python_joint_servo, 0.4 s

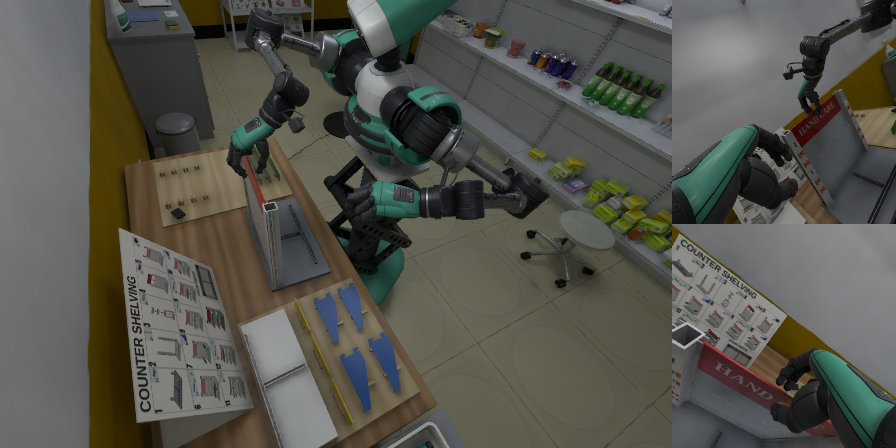R joints 117 8 -94 97 70 -89 93, 478 101 1066, 5 0 -100, 100 -7 5, 24, tips 15 27 124, 23 66 125, 6 66 125, -10 40 63, -22 39 58. L joints 123 138 -93 135 131 -61 -35, 305 351 1097, 35 -40 -85, -75 43 -51, 24, tips 15 -27 124, 24 -66 126, 6 -66 125, -10 -40 66, -22 -39 60. Torso joints 245. Base. Camera 598 728 1582, -35 -56 -75, -89 44 9
right.servo_j([2.046, 0.143, -1.634, 1.691, 1.222, -1.546, 1.622])
right.gripper.move(0.024)
right.move_thumb(0.015, 0.027, 0.124)
right.move_index(0.023, 0.066, 0.125)
right.move_middle(0.006, 0.066, 0.125)
right.move_ring(-0.010, 0.040, 0.063)
right.move_little(-0.022, 0.039, 0.058)
left.servo_j([2.155, 2.408, -1.625, 2.354, 2.293, -1.069, -0.604])
left.gripper.move(0.024)
left.move_thumb(0.015, -0.027, 0.124)
left.move_index(0.024, -0.066, 0.126)
left.move_middle(0.006, -0.066, 0.125)
left.move_ring(-0.010, -0.040, 0.066)
left.move_little(-0.022, -0.039, 0.060)
torso.move(0.245)
base.move(0.000, 0.000, 0.000)

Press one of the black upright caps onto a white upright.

right.servo_j([2.054, 0.142, -1.624, 1.684, 1.230, -1.553, 1.613])
right.gripper.move(0.032)
right.move_thumb(0.015, 0.022, 0.125)
right.move_index(0.023, 0.072, 0.126)
right.move_middle(0.006, 0.072, 0.126)
right.move_ring(-0.010, 0.040, 0.066)
right.move_little(-0.021, 0.039, 0.059)
left.move_ring(-0.010, -0.040, 0.065)
left.move_little(-0.021, -0.039, 0.060)
